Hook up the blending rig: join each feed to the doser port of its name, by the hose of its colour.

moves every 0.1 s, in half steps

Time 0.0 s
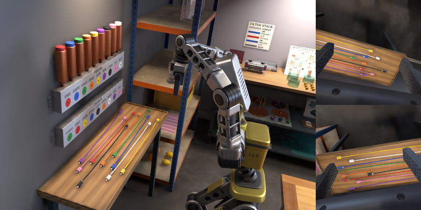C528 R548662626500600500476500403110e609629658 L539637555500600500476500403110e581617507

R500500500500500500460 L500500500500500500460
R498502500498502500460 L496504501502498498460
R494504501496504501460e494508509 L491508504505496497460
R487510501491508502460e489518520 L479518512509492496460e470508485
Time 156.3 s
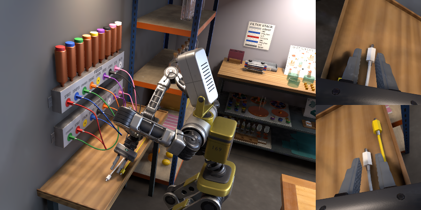C528 R514749668511563577593521469024e539665669 L472749541456561434410470532024e484663528

R487500505 L480502506
L493500503502500502500
R500500500500500500500
hold
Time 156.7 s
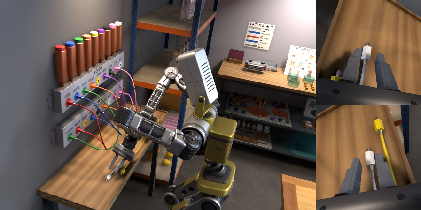C528 R513748669512563577592521468024e539666669 L470749542456561434410468531024e483664528

hold
R500502502500500498500 L498502498499500496500
R499504506499500496500 L495506495497500493500
R499510512496500491500 L490512490497500487500e494516482
R502516521494500489500e510522521 L487516485496500483500e489528467
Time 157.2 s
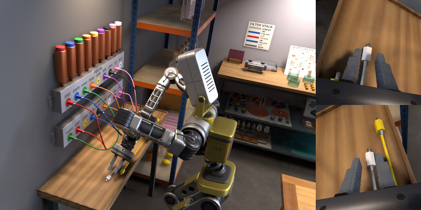C528 R513750670515563576593517468024e539666670 L469750541459562433409474532024e483665526

R501522523495500487500e510532527 L485518482493500478500e490528471
R501524523493500484500e504532517 L485522484491502474500
R499524514495500485500 L490522492493502476500
R499522504495500487500 L495522497494500480500
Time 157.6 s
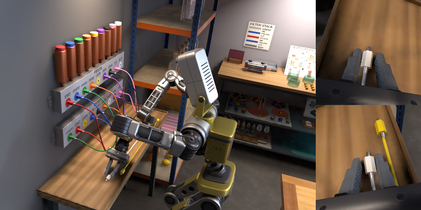C528 R513754674522565573594505467024e540673673 L466754538470565430406492533024e481671522

R498516500496500491500 L498516502495500487500
R500510500497500495500 L500510502498500491500
R500504500500498498500 L500504502499500496500
L500502500
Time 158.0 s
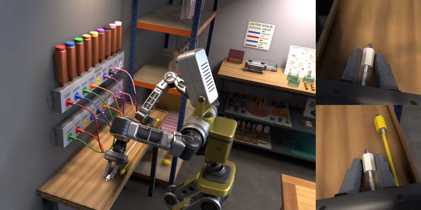C528 R513757674525565572595500468024e539675673 L466757538475565428406500533024e481673523

R500500500500500500500
R500500500500500500476 L500500500500500500476
hold
hold
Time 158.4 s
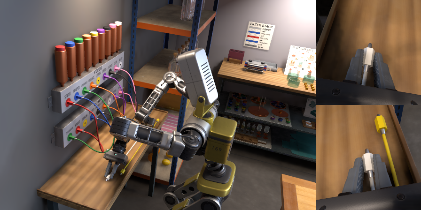C528 R513757674524565572595500468017e539675673 L466757538475565428406500533017e481673524

hold
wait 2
R500496500500502502500 L500496500501500504500
R500492500501502504500 L502492498502500509500
R502482498504500511500 L504484499505500515500
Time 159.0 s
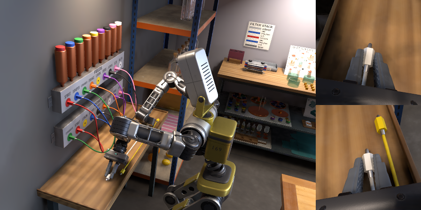C528 R513756674523565573594503467017e540674673 L466756538472565429406496533017e481672523

R502476498505498515500 L504478499507500522500
R507468497506500518500 L506470499510500529500
R511464496508500518500 L513468499511500533500
R529464496509496514500 L526472493511502535500
